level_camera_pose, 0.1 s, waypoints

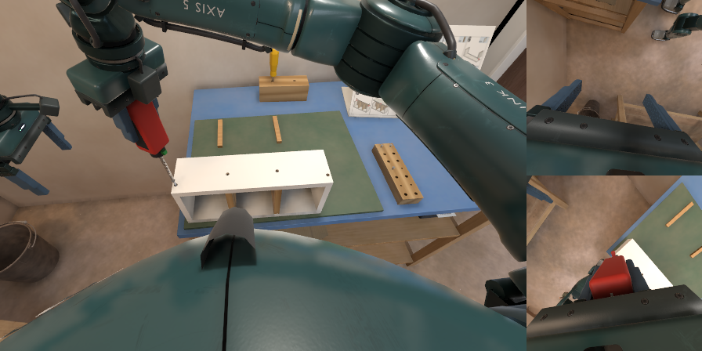R -201 268 299, -18 98 8, 43 1 90, 42. L -444 393 311, 1 100 1, 9 1 -100, 110. Base. Head -6 54. Camera 1402, 0 81 59, 100 0 0
R450567325482598508543501590042 L389598328501600501509501400110 B500500500 E500500

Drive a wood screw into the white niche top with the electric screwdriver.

R450570325483598507543501590032 B500500501 E504499
